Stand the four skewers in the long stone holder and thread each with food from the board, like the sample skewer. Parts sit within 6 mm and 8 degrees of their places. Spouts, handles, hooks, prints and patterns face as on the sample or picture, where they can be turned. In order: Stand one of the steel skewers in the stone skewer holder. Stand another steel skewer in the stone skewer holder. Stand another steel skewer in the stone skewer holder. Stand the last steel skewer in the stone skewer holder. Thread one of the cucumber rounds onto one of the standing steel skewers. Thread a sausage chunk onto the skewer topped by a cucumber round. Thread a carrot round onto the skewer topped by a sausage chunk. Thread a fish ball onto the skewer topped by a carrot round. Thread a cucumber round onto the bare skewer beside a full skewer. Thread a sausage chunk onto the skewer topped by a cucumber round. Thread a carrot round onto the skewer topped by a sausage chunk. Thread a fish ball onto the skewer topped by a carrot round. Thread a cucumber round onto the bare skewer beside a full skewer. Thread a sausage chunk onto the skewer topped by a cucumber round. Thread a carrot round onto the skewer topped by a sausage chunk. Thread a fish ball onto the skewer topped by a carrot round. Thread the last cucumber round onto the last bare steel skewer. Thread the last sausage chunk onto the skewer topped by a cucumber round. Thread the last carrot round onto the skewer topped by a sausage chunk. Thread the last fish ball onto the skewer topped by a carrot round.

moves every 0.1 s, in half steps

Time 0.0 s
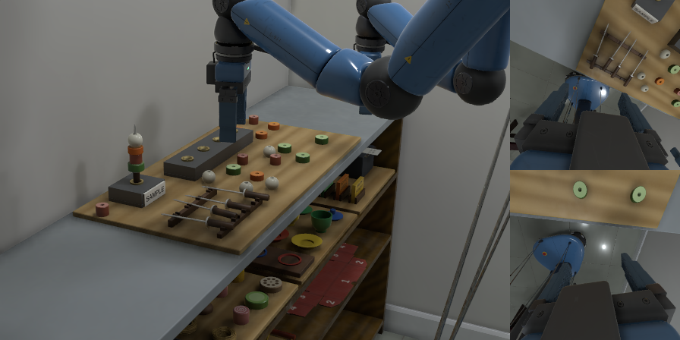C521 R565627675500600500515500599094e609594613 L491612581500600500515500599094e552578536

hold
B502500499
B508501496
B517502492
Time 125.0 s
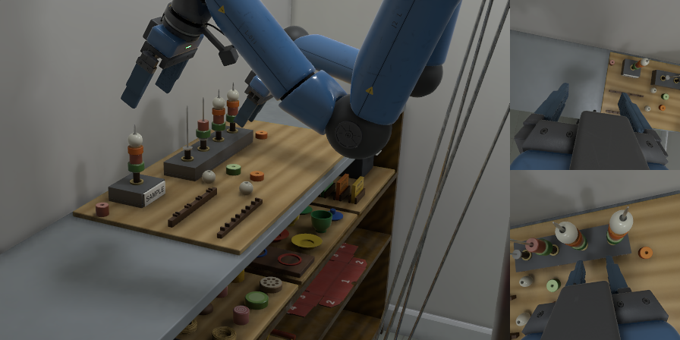C521 R495641690453586521542501591040e580593624 L455590561455587521543500590094e538589522

R536516593
R536516593503502503500
R532520589504502505500
R527526575502500506500
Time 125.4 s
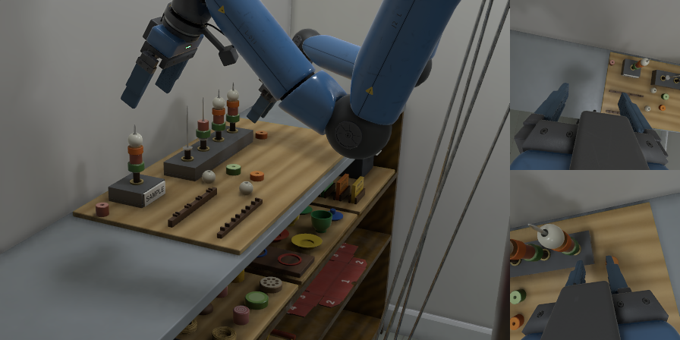C521 R503646714449583524543500590040e577591633 L455590561455587521543500590094e538589522

R518528547
R507524519
R501514504502502499500
hold
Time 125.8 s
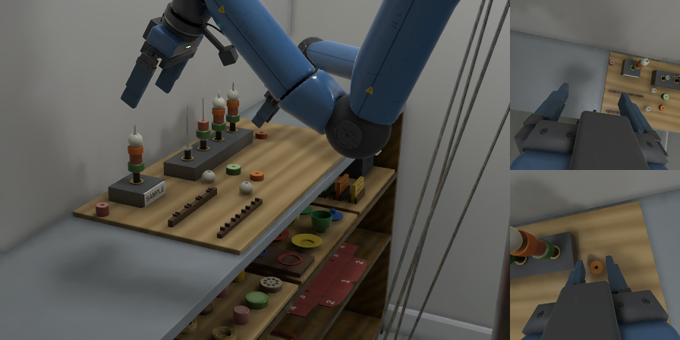C521 R506651720448582524543500590040e576590638 L455590561455587521543500590094e538589522

hold
hold
R500508500
R500516500
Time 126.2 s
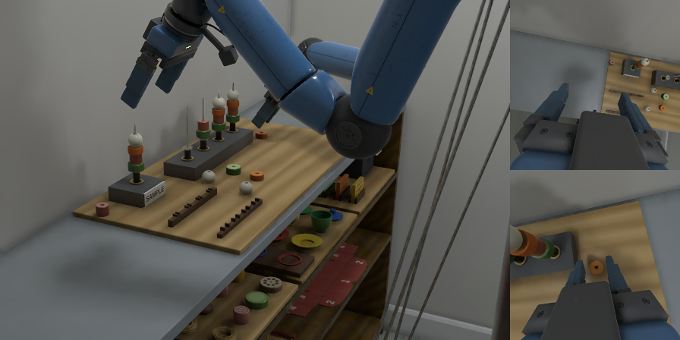C521 R506652720448582525543500590040e576590638 L455590561455587521543500590094e538589522

R500524500
R500526500501500502492
R499524498
R501518497
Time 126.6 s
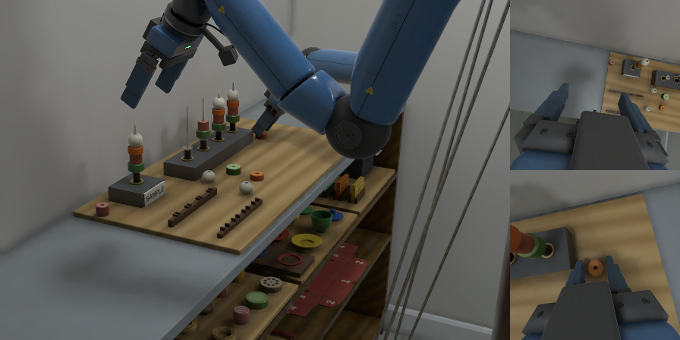C521 R505658720448582525543500590040e575589639 L455590561455587521543500590094e538589522

hold
R500502500500500500492
R500500500
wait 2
R500500500500500500492
hold
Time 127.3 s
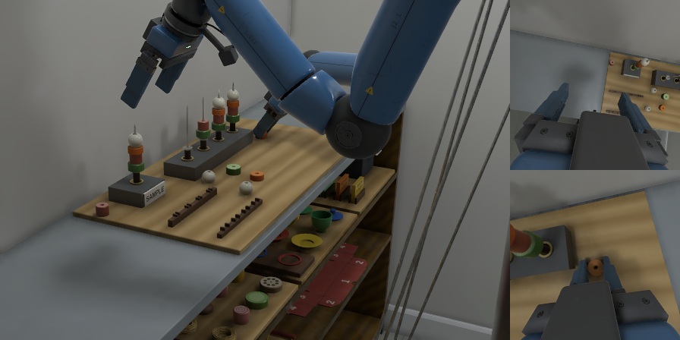C521 R505659720448582525543500590029e575589639 L455590561455587521543500590094e538589522

hold
R500488500
R499472498
R498448494
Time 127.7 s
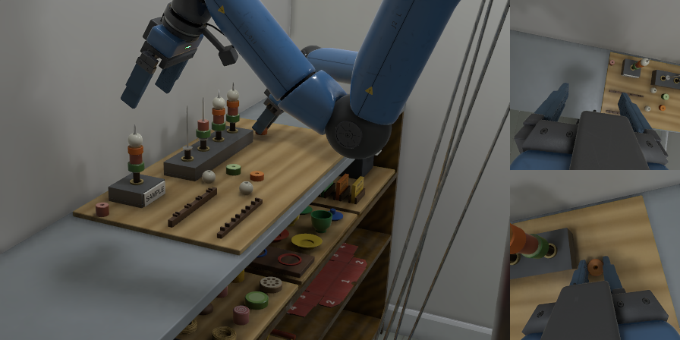C521 R505654720448582525543500590029e576590638 L455590561455587521543500590094e538589522

R495426487
R487418466
R479422446
R471430434
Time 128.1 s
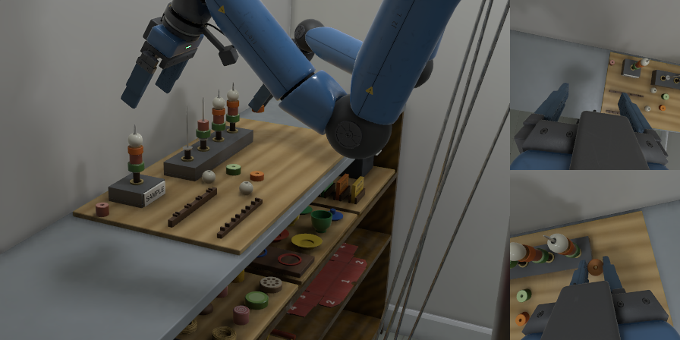C521 R502637711448582525543500590029e578592632 L455590561455587521543500591094e538589522

R465440426
R458446424
R454448425
R447450428
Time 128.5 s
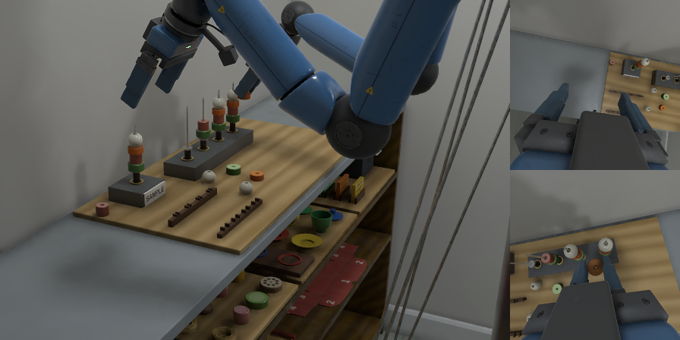C521 R493625694448582525543500590029e579593625 L455590561455587521543500591094e538589522

R443456430
R438460432
R432464434
R433470442
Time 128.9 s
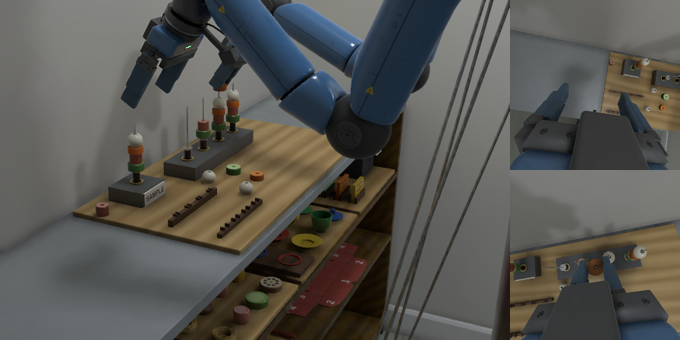C521 R478616679448582525543500590029e575592624 L455590561455587521543500591094e538589522

R443482451
R462498467
R481512484
hold
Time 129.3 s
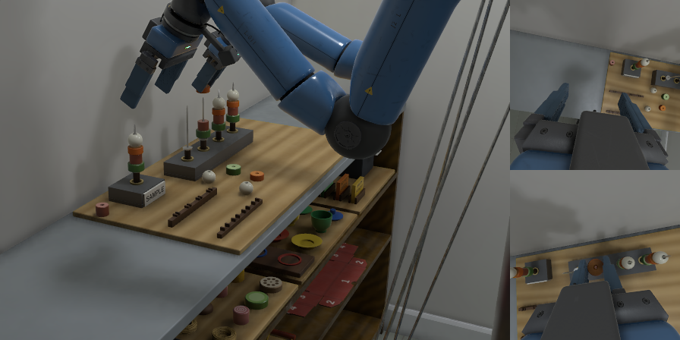C521 R471616673448582525543500590029e570591624 L455590561455587521543500590094e538589522

R502502499
hold
R500500500
hold
R500508500500498500500
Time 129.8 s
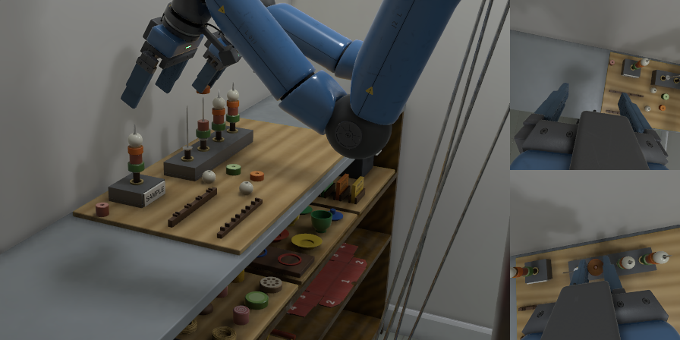C521 R471616673448582525543500590029e570591624 L455590561455587521543500590094e538589522

R500516500
R500520500
R500524500
R500536500
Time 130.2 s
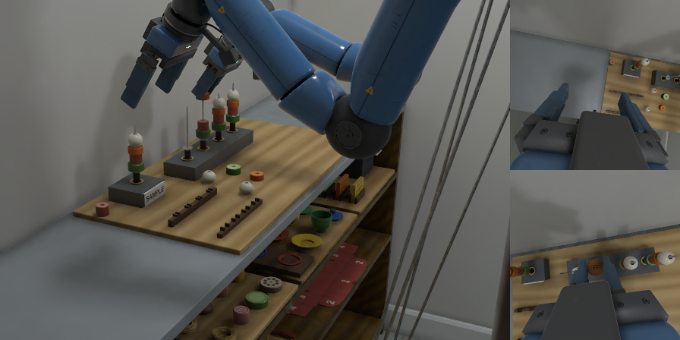C521 R471621673447582524542500591029e571592624 L455590561455587521543500590094e538589522

R502550499
R502558499
R502558499
R500546500
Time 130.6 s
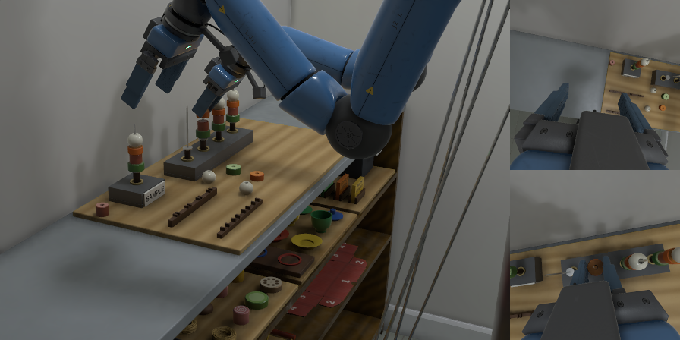C521 R471632673447581524542500591029e573592623 L455590561455587521543500590094e538589522

R501528502
R502518499
R502514499
hold
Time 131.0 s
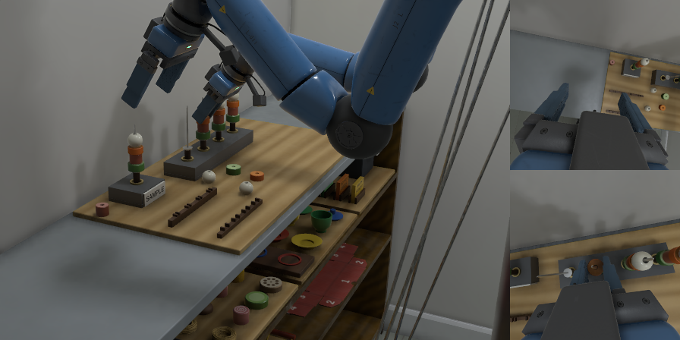C521 R471634673446581525542500591029e573592623 L455590561454586521543500590094e538589522

hold
R500506500499500496514
R500502500
R501500502
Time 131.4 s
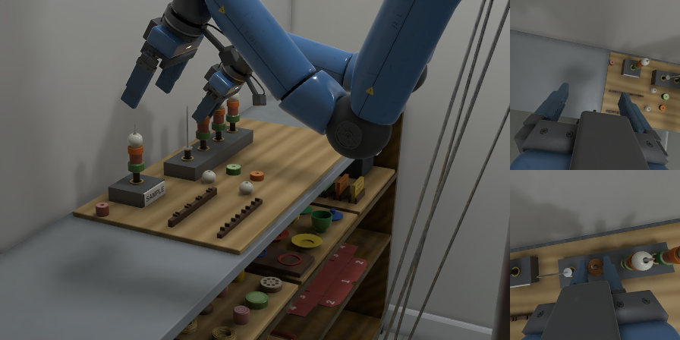C521 R471635673448582524542500591038e573592623 L455590561455587521543500590094e538589522

hold
hold
hold
hold
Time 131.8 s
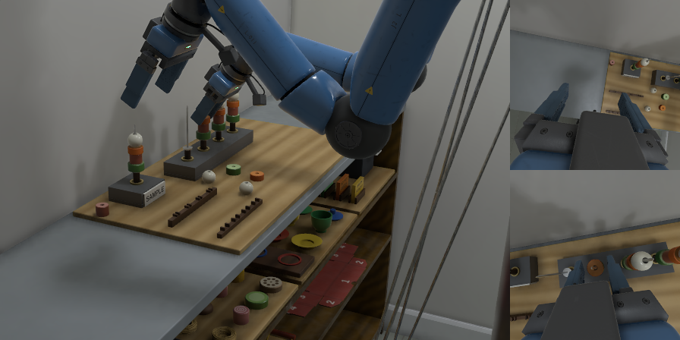C521 R471635673448582524542500591043e573592623 L455590561455587521543500590094e538589522

hold
hold
R509498495
R523496487500500500495
R542496471
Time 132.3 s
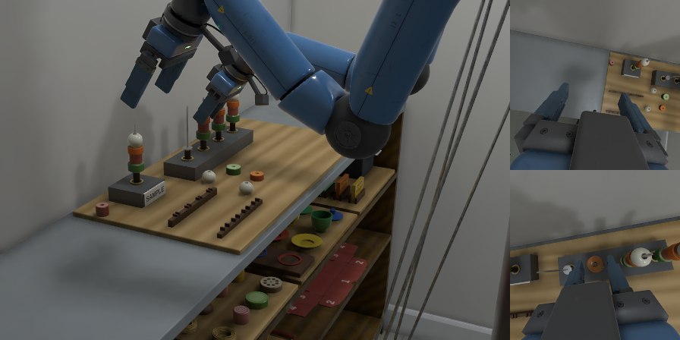C521 R473634672448582524542500591043e575593622 L455590561455587521543500590094e538589522

R554498452
R553506431
R543514417
R536526414
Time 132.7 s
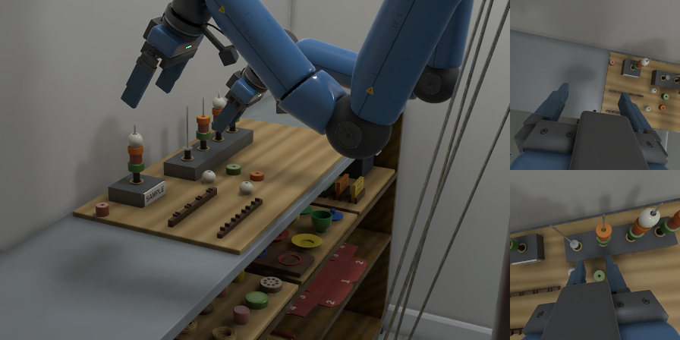C521 R485635657448582525542500591038e589594614 L455590561455587521543500590094e538589522

R533534413
R532540415
R531542420
R529544425
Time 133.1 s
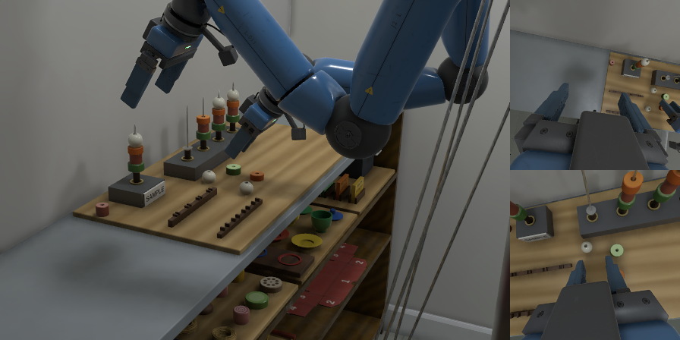C521 R492644639448582525542499591038e601593613 L455590561455587521543500590094e538589522

R526540434
R519530454
R511518472
R506508487
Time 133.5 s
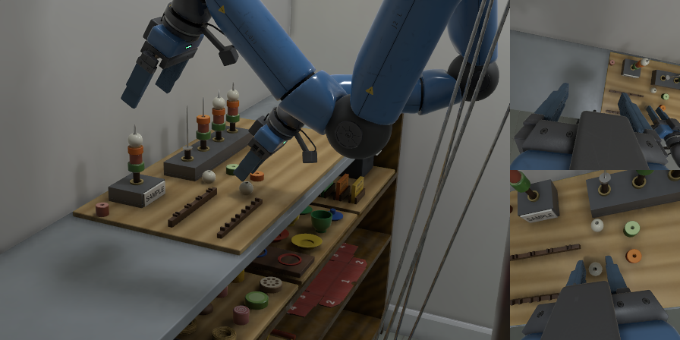C521 R496650628448582525542499591038e606593615 L455590561455587521543500590094e538589522

hold
hold
R500506500
R500516500
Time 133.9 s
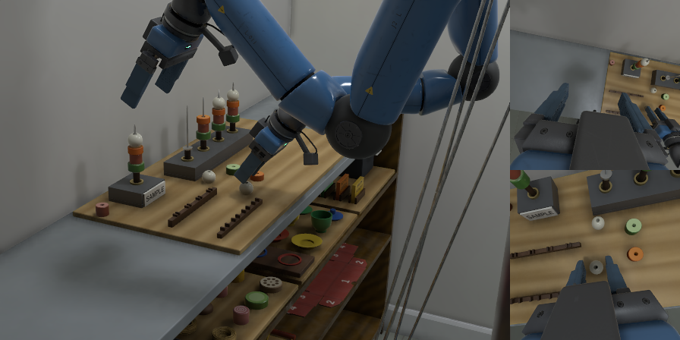C521 R496652627448582524542500591038e606592615 L455590561455587521543500590094e538589522

R500524500
R500528500498500501487
R499524498
R499518498
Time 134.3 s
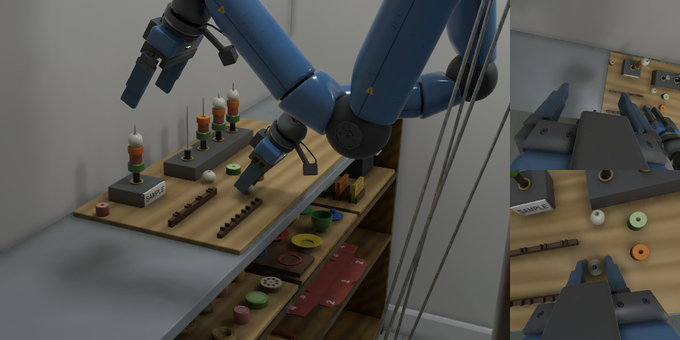C521 R496657627448582524542501591038e605593615 L455590561455587521543500590094e538589522

R500508500
hold
R500500500
hold
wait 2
